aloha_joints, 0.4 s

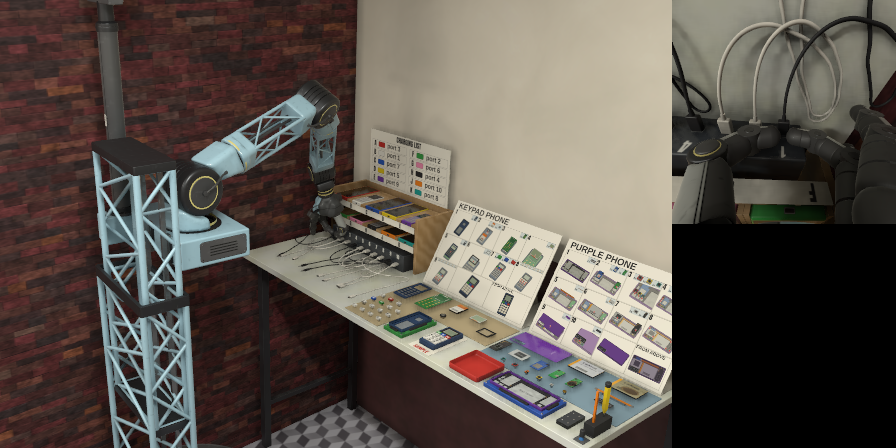R joints -7 67 33 83 -66 35 -23, 812 369 33, 27 5 -96, -10 99 2, 7, tips 0 -17 159, 30 95 176, 0 13 161, -30 95 176. Torso joints 653. Camera -784 -1841 1063, 55 76 -34, 81 -58 1
[-0.125, 1.165, 0.574, 1.440, -1.144, 0.616, -0.395, 0.04, 0.000, -0.017, 0.159, 0.030, 0.095, 0.176, 0.000, 0.013, 0.161, -0.030, 0.095, 0.176, 0.653]

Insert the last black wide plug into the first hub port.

[-0.119, 1.160, 0.575, 1.446, -1.142, 0.615, -0.398, 0.11, 0.000, -0.023, 0.158, 0.030, 0.097, 0.175, 0.000, 0.019, 0.160, -0.030, 0.097, 0.175, 0.653]
